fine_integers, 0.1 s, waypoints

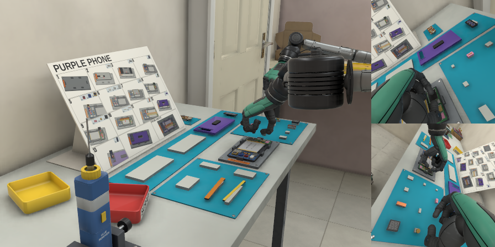R 552 -317 926, 0 -1 -100, 28 96 -1, 7, tips 17 31 106, 18 63 108, 6 43 74, -10 40 66, -22 39 60. L 542 -82 879, -5 -11 -99, -100 -2 5, 5, tips 18 -33 107, 18 -61 108, 7 -44 74, -10 -41 66, -21 -40 59. Base. Camera 216 945 1263, 46 -83 -31, -87 -49 1
55177,-31650,92644,-4409,-31069,101,672,1738,3127,10630,1778,6253,10769,644,4345,7412,-958,4034,6567,-2170,3902,5969,54185,-8204,87879,21635,-21181,564,459,1772,-3283,10652,1793,-6129,10780,664,-4355,7373,-981,-4076,6596,-2116,-3973,5873,0,0,0

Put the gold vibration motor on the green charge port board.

55135,-31640,92610,-4610,-31044,110,650,1741,3110,10638,1796,6216,10814,639,4318,7471,-958,4035,6573,-2157,3903,5980,54135,-8315,88098,21606,-21283,616,428,1778,-3205,10664,1787,-6115,10769,654,-4338,7257,-984,-4076,6569,-2124,-3871,5965,-3,-10,-5
